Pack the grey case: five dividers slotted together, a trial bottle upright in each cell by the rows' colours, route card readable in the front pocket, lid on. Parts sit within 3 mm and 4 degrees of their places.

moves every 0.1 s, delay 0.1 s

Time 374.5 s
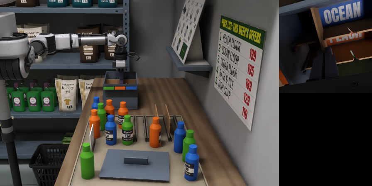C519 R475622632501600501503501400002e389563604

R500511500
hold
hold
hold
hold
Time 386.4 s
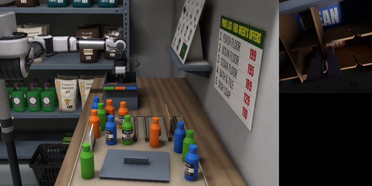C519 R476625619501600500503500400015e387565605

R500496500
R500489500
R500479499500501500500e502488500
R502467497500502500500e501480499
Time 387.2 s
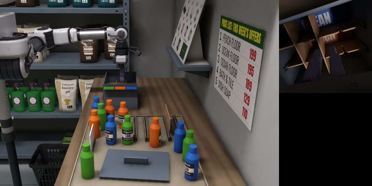C519 R479609614501600500493500400016e389556604

R522491466500518500500
R521495467500518500500
R521498467499518500500
R521499466499518500500e522500496
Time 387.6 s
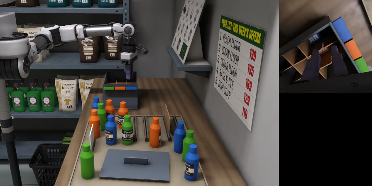C519 R488604600500600500467500406022e399553603

R521500466500518500500e523499495
R521500467501519500500e526498493
R521501467500519500500e526500492
R522501467500518500500e527501491
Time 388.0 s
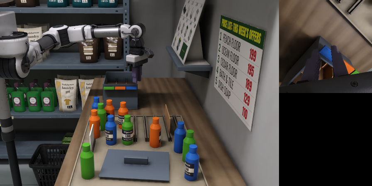C519 R498603585500600500442500419022e409553600

R521501467500518499500e525501491
R521501467500518499500
R521501467500518500500
R521502466500518500500
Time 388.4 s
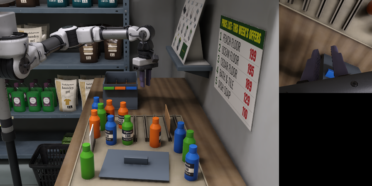C519 R507604570501600500422501438022e421554596

R521503466500518500500e527500485
R521504467500518500500
R521504467500518500500
R521506466500518500500
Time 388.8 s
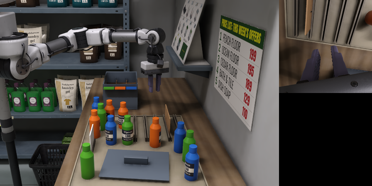C519 R517605556500600500408500462022e434554590

R521509467500518500500
R520512468500517500500e524505480
R516514474499514499500e517504485
R510515484499509499500
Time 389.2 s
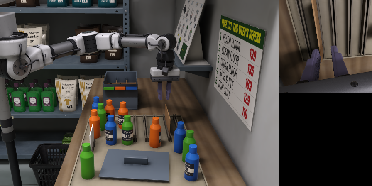C519 R526609541499600501401500488022e445557581

R505512493500505500500
R502505498
hold
R500500500
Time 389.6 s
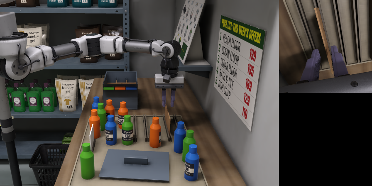C519 R529614537500600500400500497022e449559578

hold
R500504500
R500510500500499499500
R500517500
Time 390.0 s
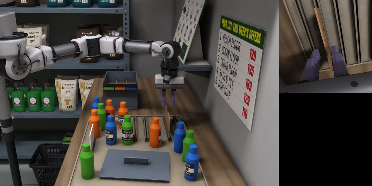C519 R529615537500600500400500497022e449559578

R500521500
R500520500
R500515499
R500509500
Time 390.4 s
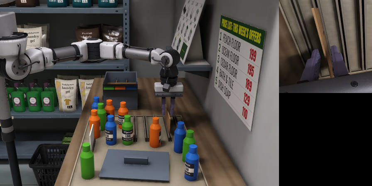C519 R529623537501600500400501496022e448564578

hold
hold
R500500500500500500478
hold
hold
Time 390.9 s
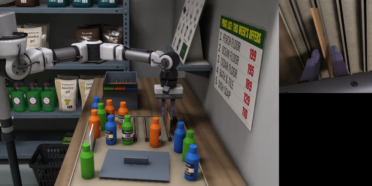C519 R529625537501600500400501496022e448565578

hold
hold
hold
R500499500
R500493500
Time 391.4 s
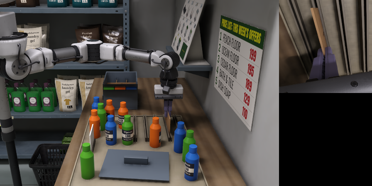C519 R529625537501600500400501496002e448565578

R500484500e501488499
R500475500
R500467500
R500457500
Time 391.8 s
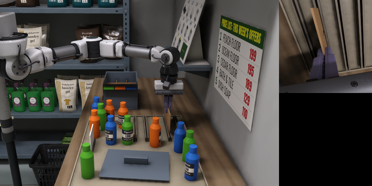C519 R529618537501600500400501496002e448561578

R499450501e500474497
R495452506500496500500e496473500
R490460513500491500500e491478505
R485473521500487501500e483486512
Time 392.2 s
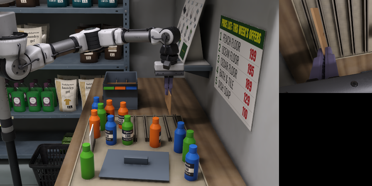C519 R528598538501600500400501494002e447551578

R481484527500483501500e478492517
R478491529500481500500e476495519
R478496529500481500500e474496519
R478499529500481501500e473498518
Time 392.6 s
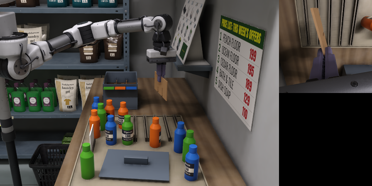C519 R520590548501600500404501470002e439547585

R478500529500481501500e473500517
R478500530500481500500e472499516
R478500530500481500500e471499515
R478500529500481501500e473499513
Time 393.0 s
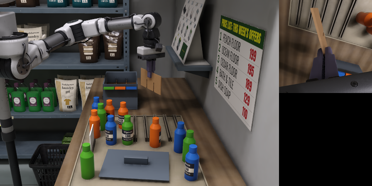C519 R510589561501600500417501444002e427546592

R478500529500481501500e475499511
R478500529500481500500e472500511
R478500530500481500500e471500510
R478500530500482500500e473498508
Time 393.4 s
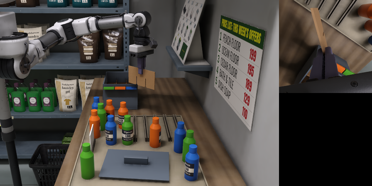C519 R500589574501600501437501423002e414546597

R479501529500482501500e474499507
R479501529500481501500e475499506
R478501530500481500500e474499505
R478500530500481500500e474499504
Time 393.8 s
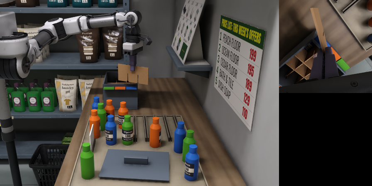C519 R491590587500600500461500408002e403546601

R478500529500481500500e476498503
R479501528500481500500
R480502527500483500500
R485502521500487500500
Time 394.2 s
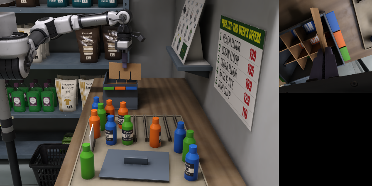C519 R481590599500600500489500401002e392545602

R490502513500492500500
R495502506501496501500
R499501502
R501500500500500500500
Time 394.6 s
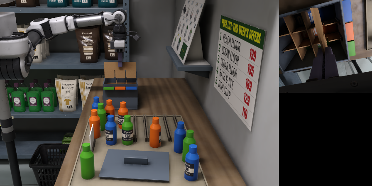C519 R476591606500600500503500400002e387546603

hold
R500501500
R501505500
R501510500500500499500
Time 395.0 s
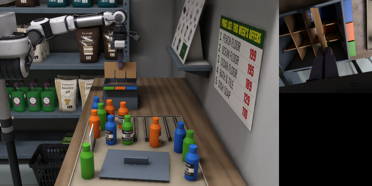C519 R476591606500600500503500400002e387546603

R501514499
R500516500e498505501
R500520500e499506501
R501528500e501512502
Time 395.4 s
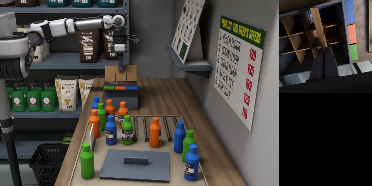C519 R476595606502600501503500400002e386548603

R502530501e502513502
R504536501e503515502
R505536501e502517502
R502531500e502515502
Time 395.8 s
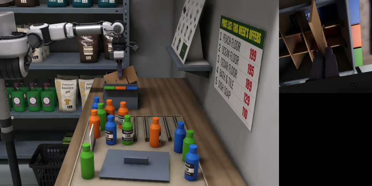C519 R476605606501600500503500400003e385553604

R501533499e502513501
R501538499
R500539499
R498535499
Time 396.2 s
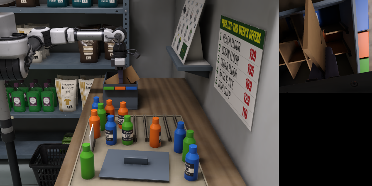C519 R477613606503600501503501400003e386557604

R498537500
R500541500
R504505502500500501500
hold
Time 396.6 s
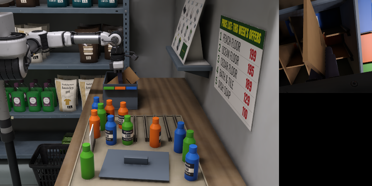C519 R477615606509600502504501400003e383560604

hold
hold
hold
R501505501
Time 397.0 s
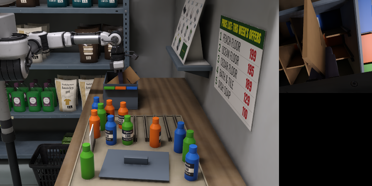C519 R477615606510599502504502400003e382561604

R500505500
R499504500
R499503500
R500502500
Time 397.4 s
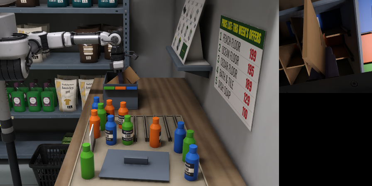C519 R477615606510600502504502400003e382561604

R500502500
R500501500500500502519
Re502497500
hold
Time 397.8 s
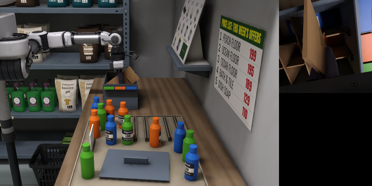C519 R477615606509600502504502400003e382560604

hold
R500502500
hold
hold
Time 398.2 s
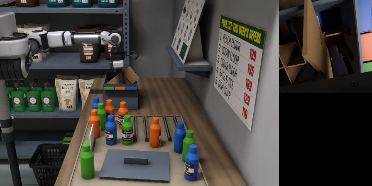C519 R477614606509600502504502400022e382560604

R500502500500500499500
R500500500500500496500
R500497500500500493500
R499494500500500489500
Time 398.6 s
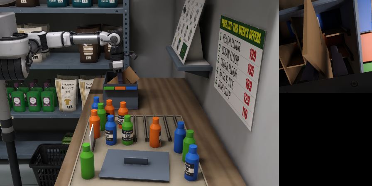C519 R477615606512599502504501400022e380561604

R499493500500500486500e470509497
R499493500500500485500
R499491500501501485500
R499491500501501484500
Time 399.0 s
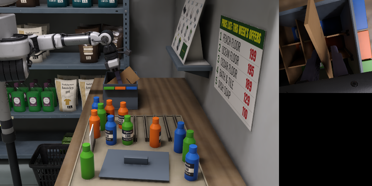C519 R476612606531595502504501400022e369565603

R499492500500500485500
R499492500500500485500
R499493500500500487500
R499494500500500490500
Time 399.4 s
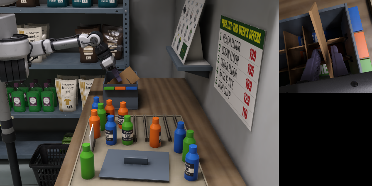C519 R476608606552586503503501400022e357574600

R499496500500500494500e490506495
R500499500
hold
hold
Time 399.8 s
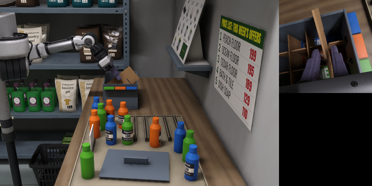C519 R476606606560580503504501400022e353577598

hold
R500500500500500498500
R500501499501500497478
hold
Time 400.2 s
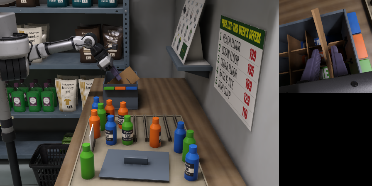C519 R476606606561579503504501400022e352578598

R500500500
hold
hold
hold
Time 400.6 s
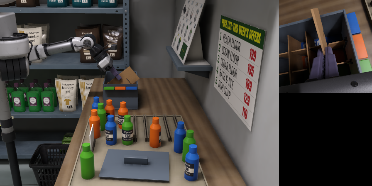C519 R476606606562578504504502400002e352579597

R500499500
R501494500500500501500
R502489500500500503500
R502488500499500507500
R500488500499500512500
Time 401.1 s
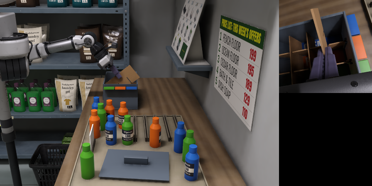C519 R476604606560580504504502400002e353577598

R499487500500500515500
R499487500500500516500
R499489500499500517500e528465506
R499491500499500517500e530467504
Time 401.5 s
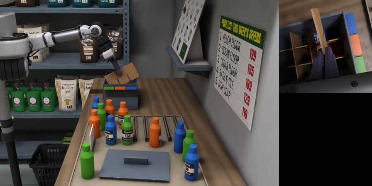C519 R476598606543590503504502400002e363564602

R499492499499500517500e530471502
R500492499499500516500
R501494500500500513500
R501496500500500509500
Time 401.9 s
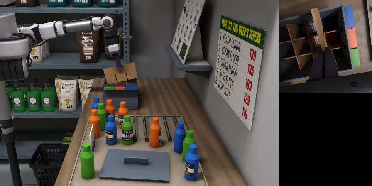C519 R476594606519598501503500400002e376551603

hold
R500500500500500501500
hold
hold
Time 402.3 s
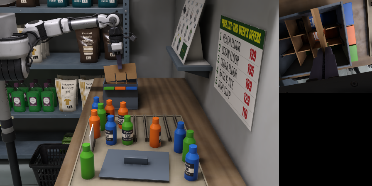C519 R476593606511599501503501400002e381549603

R499500501500500502500
R498500501500500503500
R499501500500500504500
R501503500500500504500
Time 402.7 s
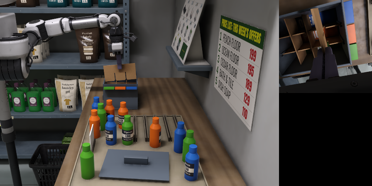C519 R475594606508600501503501400002e382548603

R501506500
R501509500500500502500
R502511500499500503500
R503514500499500505500
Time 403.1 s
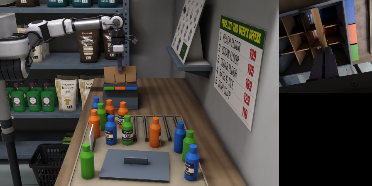C519 R476596606503600501503501400002e384548603

R502518500
R500520500e501506501
R500520500e499506501
R500521500
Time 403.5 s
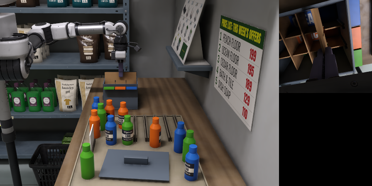C519 R476604606499600500503500400002e387551603

R500523500
R500523500
R500524500
R500524500
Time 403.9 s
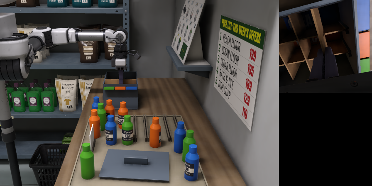C519 R477614606499600500503500400002e387556604

R500524500e500510501
R500523500e500506500
R500519500e499507501
R500513500
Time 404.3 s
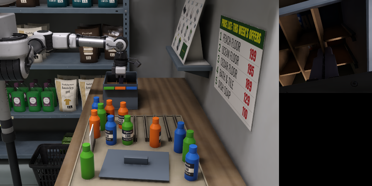C519 R476624606499600500503500400002e387560604

hold
R500504500
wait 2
R500501500500501500514
hold
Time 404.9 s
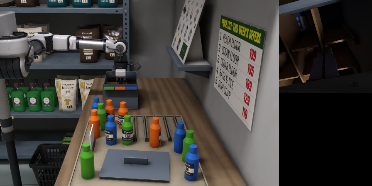C519 R476625606499600500503500400002e387562605

R500501500500500500500
hold
R500500500
hold
R500496500
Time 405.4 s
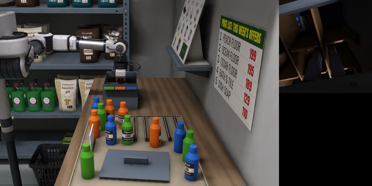C519 R476626606499600500503500400016e387562605

R500490500
R499479499
R499468498
R496462490500498500526e496479498
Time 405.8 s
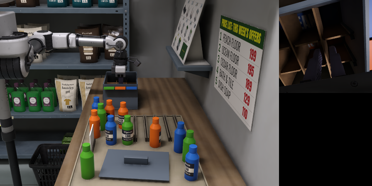C519 R476619606499600500503500400016e387560604

R490462478500495500500e490476497
R484470466500492500500e486481497
R481483457500491500500e485488498
R479494453500490500500e486491498
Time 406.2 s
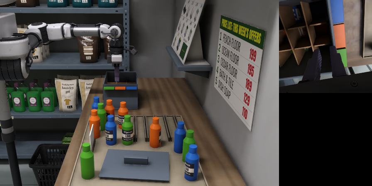C519 R471605595500600501511501401025e383551603

R478499451499489500500e487493498
R478500451499489500500e490494498
R478500451499490500500e493494498
R478500452499490500500e496494498
